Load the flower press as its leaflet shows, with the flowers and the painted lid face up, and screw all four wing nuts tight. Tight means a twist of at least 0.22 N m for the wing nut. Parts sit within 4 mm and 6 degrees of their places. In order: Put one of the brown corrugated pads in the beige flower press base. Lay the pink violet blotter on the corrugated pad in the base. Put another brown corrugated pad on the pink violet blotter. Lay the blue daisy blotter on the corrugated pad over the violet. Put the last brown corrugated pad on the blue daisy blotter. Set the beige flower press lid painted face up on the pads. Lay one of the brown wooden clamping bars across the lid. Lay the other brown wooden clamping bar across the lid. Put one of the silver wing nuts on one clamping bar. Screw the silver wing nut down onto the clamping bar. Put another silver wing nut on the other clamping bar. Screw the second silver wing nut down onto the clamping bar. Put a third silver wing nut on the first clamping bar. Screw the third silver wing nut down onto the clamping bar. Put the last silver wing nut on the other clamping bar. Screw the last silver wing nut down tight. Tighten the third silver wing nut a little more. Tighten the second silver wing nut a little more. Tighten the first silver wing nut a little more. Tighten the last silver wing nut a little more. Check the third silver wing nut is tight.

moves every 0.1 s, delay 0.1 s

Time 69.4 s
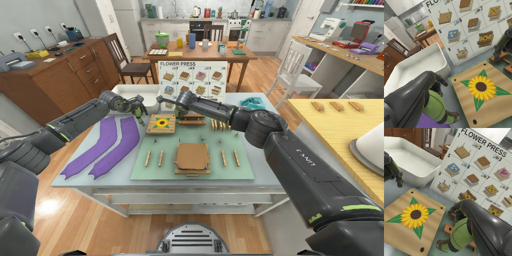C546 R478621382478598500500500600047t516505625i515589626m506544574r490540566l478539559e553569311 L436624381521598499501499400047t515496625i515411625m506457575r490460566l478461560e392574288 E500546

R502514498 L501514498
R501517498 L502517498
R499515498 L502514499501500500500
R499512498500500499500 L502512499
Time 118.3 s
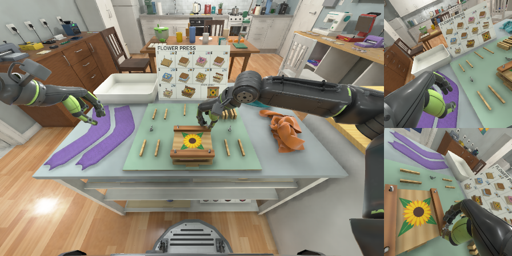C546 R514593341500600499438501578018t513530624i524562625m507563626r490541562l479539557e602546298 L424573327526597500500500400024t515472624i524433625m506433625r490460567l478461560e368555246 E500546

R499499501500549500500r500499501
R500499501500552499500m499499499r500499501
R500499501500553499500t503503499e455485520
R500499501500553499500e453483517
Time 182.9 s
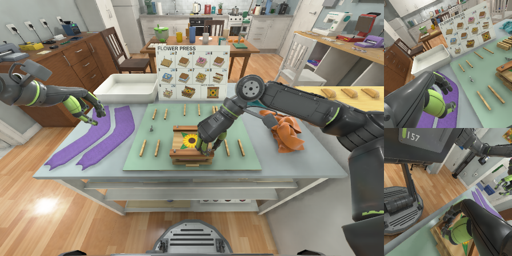C546 R515593311500600498403499476017t515531624i524562626m507563626r490540566l478539559e609556293 L424573327526597500500500400024t515472624i524433625m506433625r490460567l478461560e368555246 E500546

R499499499500546500500
R499499500501543500500m499498500
R499499500501542500500m500498499e500484499
R499499500500542500500t501500500
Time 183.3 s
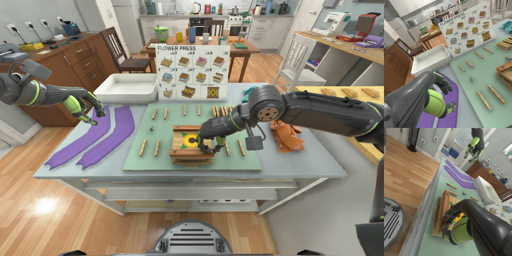C546 R514593311500600499409501541016t515531624i524562626m506563626r490540566l478539559e612549290 L424573327526597500500500400024t515472624i524433625m506433625r490460567l478461560e368555247 E500546

R499499500500544500500
R499499501500546500500m500498499e474485521
R500499501500550500500
R500499501500554499500
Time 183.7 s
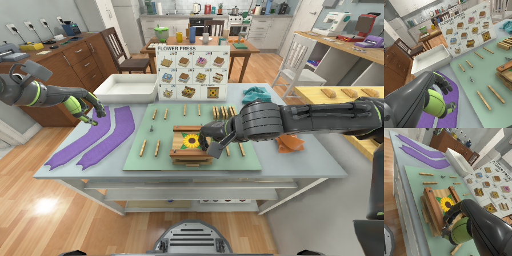C546 R514594312500600498454501589017t514530625i524562626m506563625r490540566l478539559e601543298 L424573327526597499500499400024t515472624i524433625m506433625r490460567l478461560e367555246 E500546

R500500501500557499500t501501500e440477529
R499499501499559499500e435455517
R500499501499560499500m500498500e436440503
R502498501500560498500t502502500e442450496
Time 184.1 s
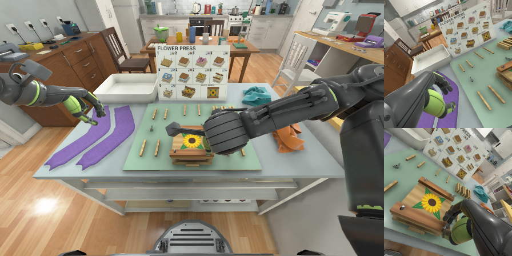C546 R514594312499600498525502597017t514530625i524562626m506563625r490540566l478539559e583533305 L424573327526597500500500400024t515472624i524433625m506433625r490460567l478461560e368555246 E500546

R502498500500543498500
R501499499500519499500t503502499
R502499499499504500500t503502499m499498499
hold
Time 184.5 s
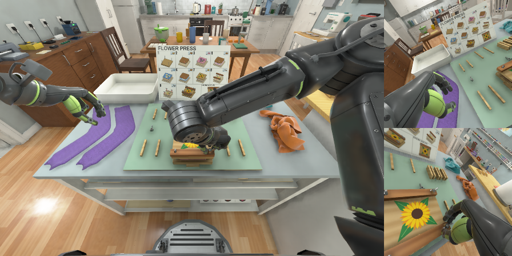C546 R515594313500600499576501565016t514531624i524562626m507562626r490540566l478539559e567521304 L424573327526597500500500400024t515472624i524433625m506433625r490460567l478461560e368555247 E500546

hold
R500499499
Rt502502500
hold
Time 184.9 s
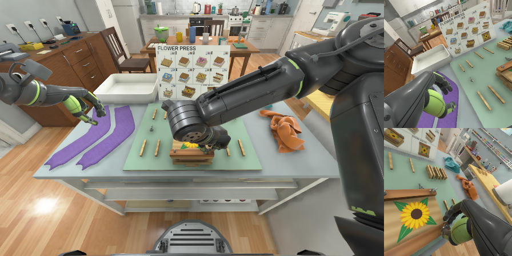C546 R515594313500600499576501565016t515531624i524562626m506562625r490540566l478539559e567521304 L424573327526597500500500400024t515472624i524433625m506433625r490460567l478461560e368555247 E500546

hold
Rt501502500m501499499
hold
R501499499500499500500
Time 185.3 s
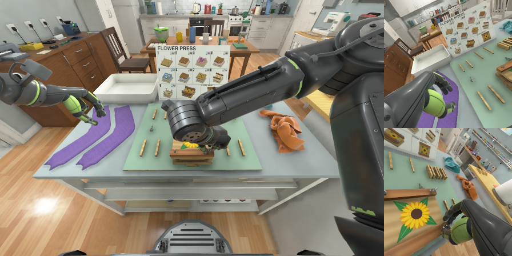C546 R515594313500600499576501565016t516531624i524562626m506562625r490540566l478539559e567521304 L424573327526597500500500400024t515472624i524433625m506433625r490460567l478461560e368555247 E500546

R500494499500482500500e508484491
R499487499500459500500e526478483
R500484498500446501500e546493484
R501486497500443501500t499499500m500501501e559511485
